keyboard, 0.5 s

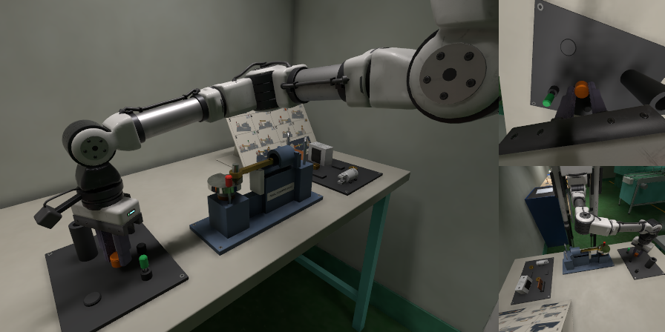R -256 347 413, 0 100 0, -94 0 34, 25. Base. Camera 382, -1 38 93, 100 2 0

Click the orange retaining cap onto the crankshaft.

> d62 r67 w44 e4 x12
